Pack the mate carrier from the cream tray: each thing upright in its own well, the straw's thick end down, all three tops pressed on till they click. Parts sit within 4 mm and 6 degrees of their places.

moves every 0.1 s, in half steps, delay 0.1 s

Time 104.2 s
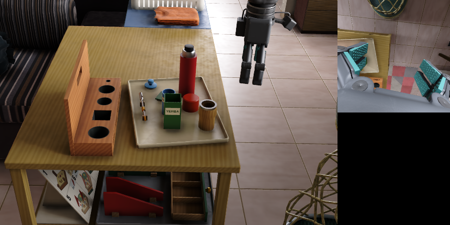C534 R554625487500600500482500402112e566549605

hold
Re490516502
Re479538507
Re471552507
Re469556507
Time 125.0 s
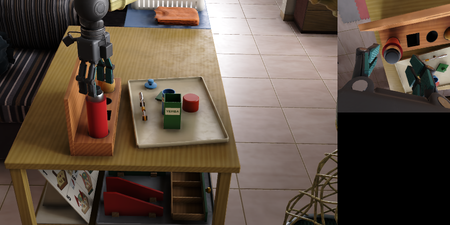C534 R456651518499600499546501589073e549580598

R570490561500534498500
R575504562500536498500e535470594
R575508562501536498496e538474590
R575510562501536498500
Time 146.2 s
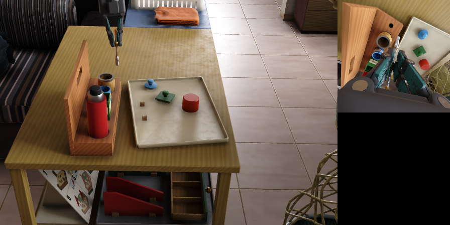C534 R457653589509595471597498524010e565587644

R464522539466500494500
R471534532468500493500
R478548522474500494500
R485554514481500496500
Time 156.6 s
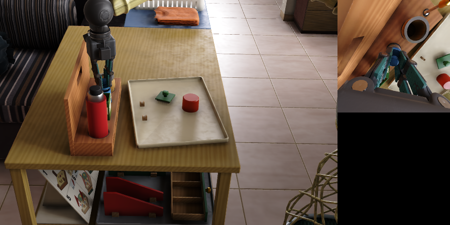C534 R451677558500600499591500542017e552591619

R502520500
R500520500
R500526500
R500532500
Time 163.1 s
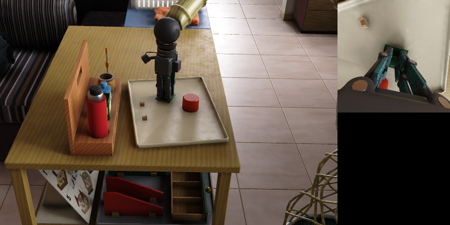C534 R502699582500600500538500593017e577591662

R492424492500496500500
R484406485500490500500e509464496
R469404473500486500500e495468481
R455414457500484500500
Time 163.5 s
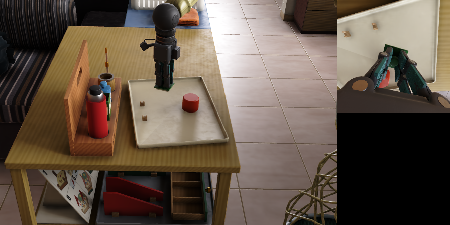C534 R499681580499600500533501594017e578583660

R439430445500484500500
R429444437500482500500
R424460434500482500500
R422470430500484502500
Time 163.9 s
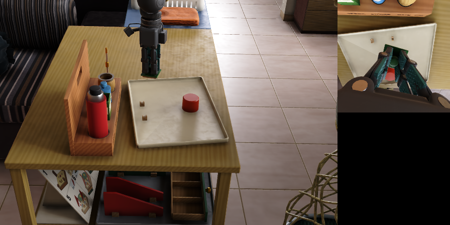C534 R485666567500600499520500598017e568580646

R421478428500484502500
R419484427500482502500
R419492427500482502500
R419498429500484502500
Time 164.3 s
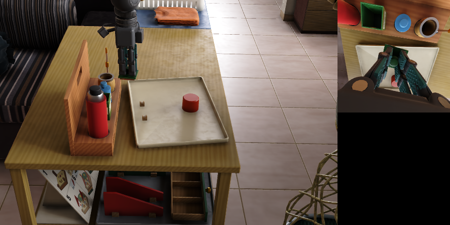C534 R468662552501600500507500600017e556583625

R427512435500486502500
R440524447501488504500
R463536468
R485538489
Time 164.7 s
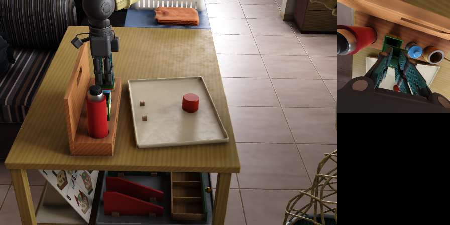C534 R453665538500600500497500600017e549590608

R496526501
hold
hold
hold
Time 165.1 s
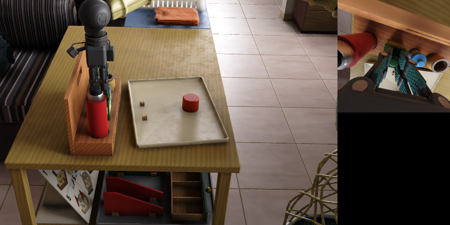C534 R452669538499600500497500600017e548592608

R502512500
R501524498
R500526498
R500520500
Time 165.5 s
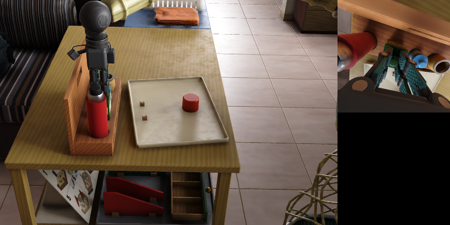C534 R452673538500600500497500600017e548594607

R502520500
R502526500
R500532500500498498500
R500538500
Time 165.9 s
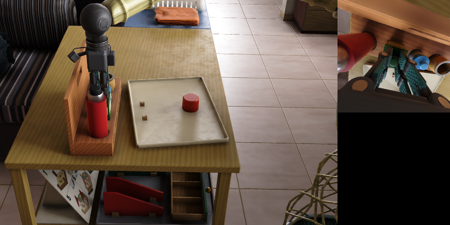C534 R452673538499600500497500600017e548594607

R502536500
R502532500
R502520500500500498500
R502506500
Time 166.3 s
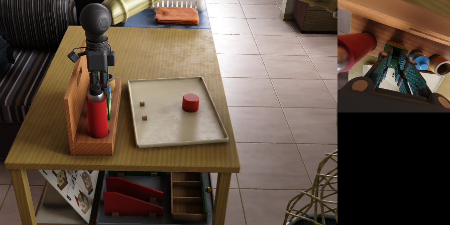C534 R452673538499600500497500600017e548594608

R502504500
hold
hold
R500500500500500500500
hold
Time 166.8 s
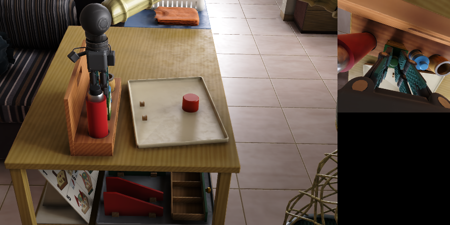C534 R452673538499600500497500600017e548594608

hold
hold
R500500500500500500518
hold
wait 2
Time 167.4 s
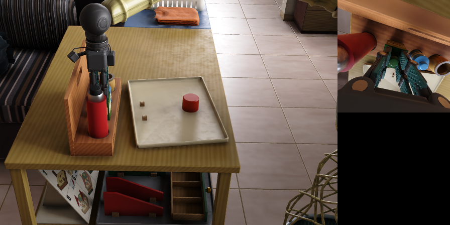C534 R452673538499600500497500600036e548594608

hold
hold
R502480500
R508460500
R531446511
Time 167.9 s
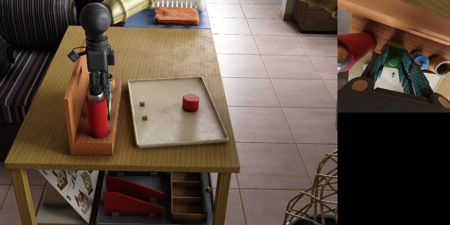C534 R452670538499600500497500600035e549592609

R561444524500500498500
R583458538
R595478543500502498500
R599492542
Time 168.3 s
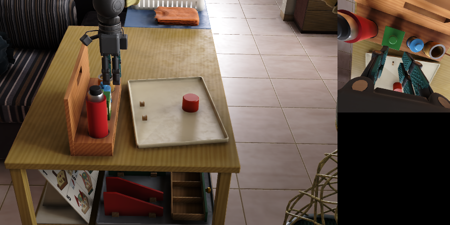C534 R466660544499600500497500600035e557581625

R601500542500502498500
R601504544
R601508544500502498540
R601514542500502498540
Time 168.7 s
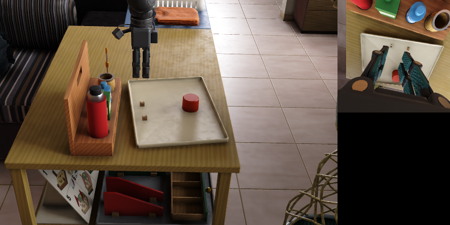C534 R488660553498600499498501600035e568576643

R601522542500500498540
R596530541501500498529e546506565
R592540540
R582558534500502498500
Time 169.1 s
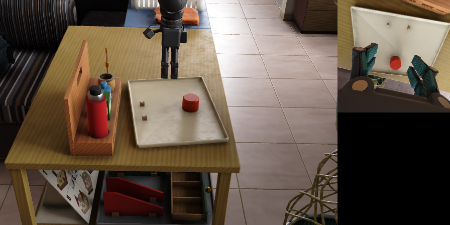C534 R510666562498600500499500600082e579576658

R571568528
R550570519
R529566511
R512550505501502498500
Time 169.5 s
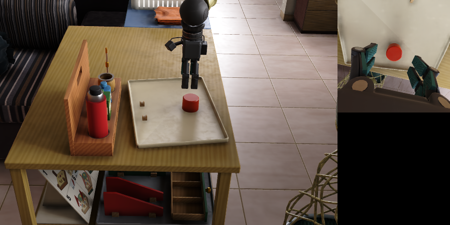C534 R523680568499600499500501600082e583581664

R504532501
R502516500
hold
hold
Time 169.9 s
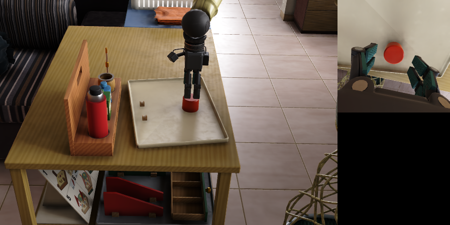C534 R524687568500600500501500600082e581583664

hold
R500514500
R500532500
R500546500e490530500
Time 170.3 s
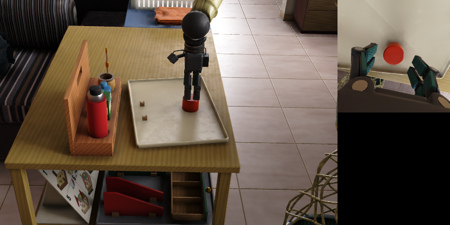C534 R524690569500600500501500600082e580585663

R500548498
R501538498
R500524498
R502512500
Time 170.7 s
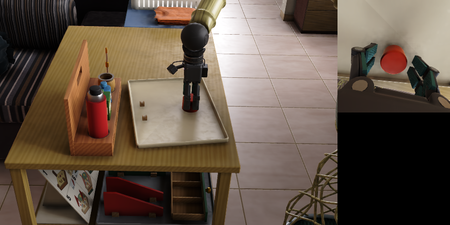C534 R524699568500600500501500600082e578590663

hold
hold
R500500498498500500467
R500500498
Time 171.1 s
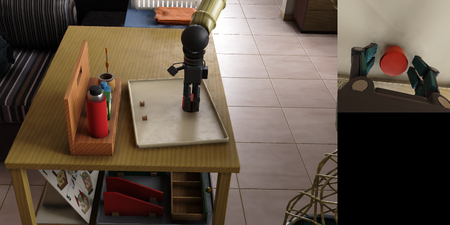C534 R524699568500600499501501600078e578590663

hold
hold
R500500500500500500492
hold
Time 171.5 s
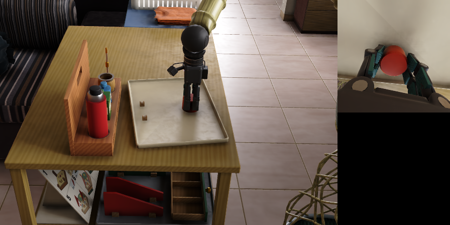C534 R524699568500600499501501600054e579590663

hold
hold
R500478498
R500454498
R499426496
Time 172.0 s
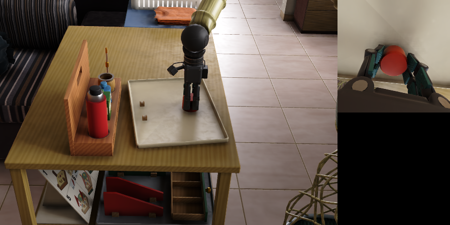C534 R524696568499600499501501600054e580588664

R494404493
R485396489
R477398483e507458488
R467402475e497462478
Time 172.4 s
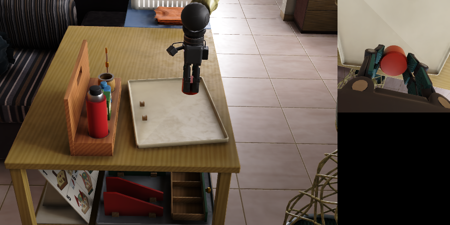C534 R522675567499600499501501600054e583577663

R458408469e488462468
R449416461e477468456
R442424454
R433434450
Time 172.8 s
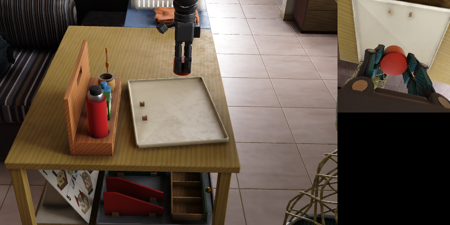C534 R512655559500600499501501600054e579570654

R427444446
R424454440
R421464439
R419472437
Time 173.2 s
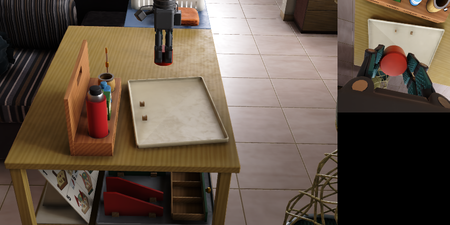C534 R496643547500600499501501600054e569567637

R417476438
R415482438
R415490436
R414494434
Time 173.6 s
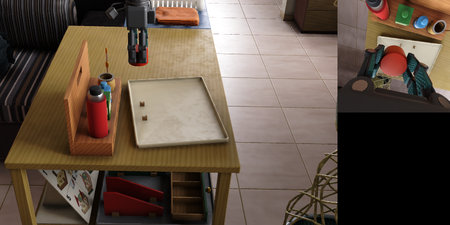C534 R477639533501600499501501600054e558569617

R415498436
R417508438
R422520443
R445540460
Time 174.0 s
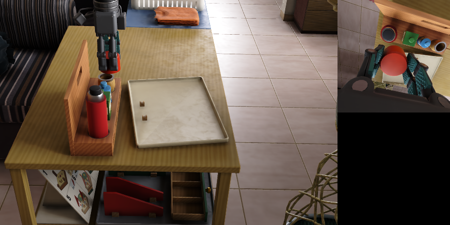C534 R458639519501600499501501600054e550578593

R473556480
R491550496
R499534502500500502500
R500516500
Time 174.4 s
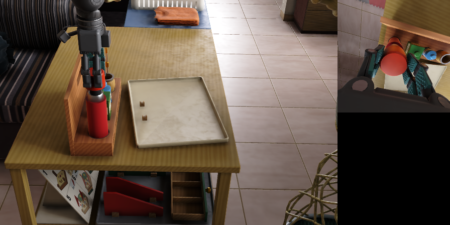C534 R453649515500600499501501600054e547584589

R500504500
hold
hold
R500508500
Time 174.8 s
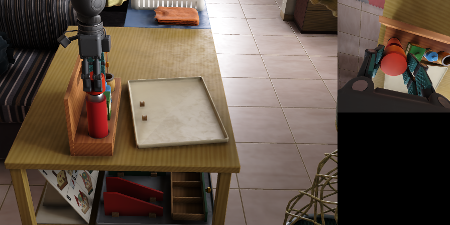C534 R453650515500600500501500600054e547584589

R502516500
R502520500
R500520500
R500522500
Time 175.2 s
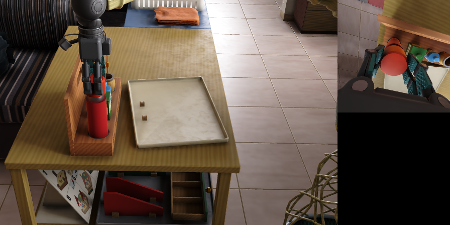C534 R453654515500600500501500600054e547586589

R502520500
R502518500
R500516500
R500520500
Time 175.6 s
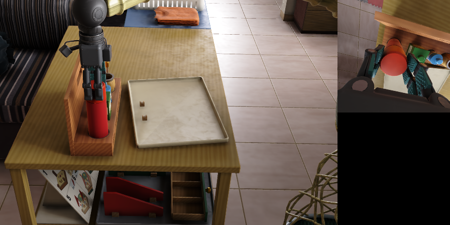C534 R453657515499600499501501600054e546587590

R500528500
R500532500
R500536500
hold
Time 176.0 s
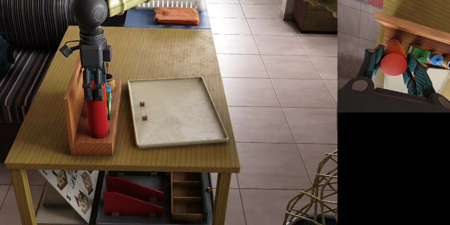C534 R453658515499600499501501600054e546588590

R500532500
R500524500
R500518500
R500516500
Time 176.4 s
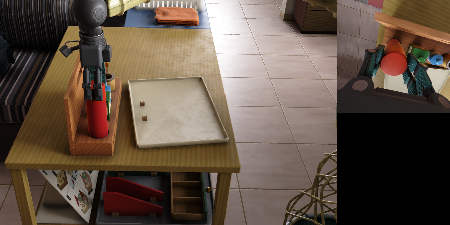C534 R453658515499600499501501600054e546587590

hold
hold
R500508500
R500502500501500498518
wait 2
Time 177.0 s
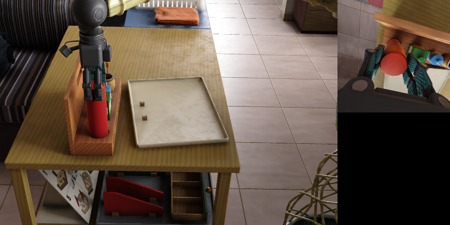C534 R453658515499600499501501600058e546587590

R502498500
hold
hold
hold
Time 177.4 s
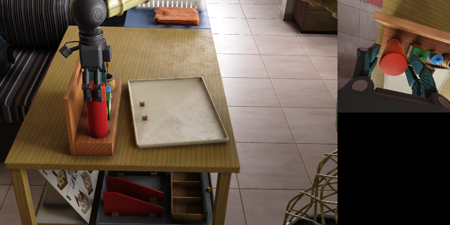C534 R453658515500600500501500600072e546587589

R500480500
R500456500
R502428500
R502414500
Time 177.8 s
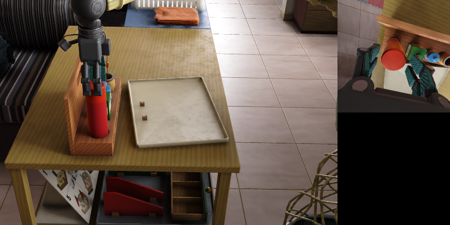C534 R453649515500600500501500600072e547583589

R500416500
R500432500
R500450498
R500468500
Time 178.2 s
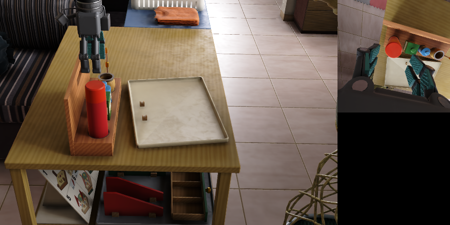C534 R453633515500600500501500600072e549577587

R502486500
R500496500
hold
hold
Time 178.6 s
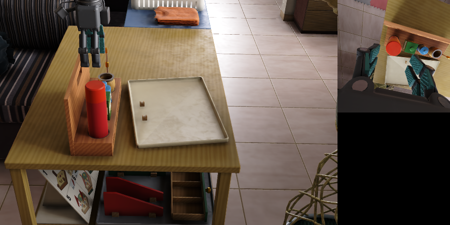C534 R453631515500600500501500600072e550576586

hold
hold
hold
hold
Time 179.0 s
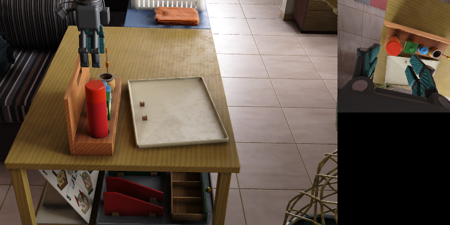C534 R453631515500600500501500600072e550576586

hold
hold
hold
hold
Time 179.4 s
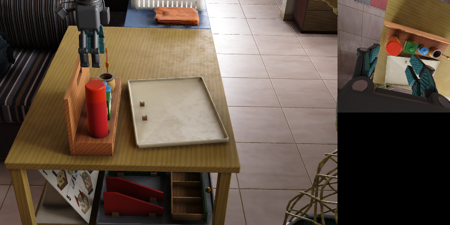C534 R453631515500600500501500600072e550576586

done
